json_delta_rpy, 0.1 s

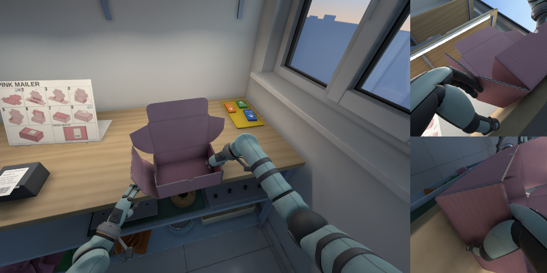R 604 -114 817, 42 0 -91, -9 99 -4, 4, tips 12 30 104, 18 46 104, 4 48 104. L 485 176 835, 80 -32 -51, -48 19 -86, 47, tips 13 -9 105, 18 -69 106, 3 -69 106. Base. Head -7 33. Camera 145 -10 1379, 76 -10 -65, -12 -99 2

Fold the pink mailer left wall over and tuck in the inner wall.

{"right": {"grip": 0.00}, "left": {"position": {"x": 2.1, "y": -0.6, "z": 6.3}, "rotation": {"roll": 0.5, "pitch": 1.0, "yaw": -3.7}}}
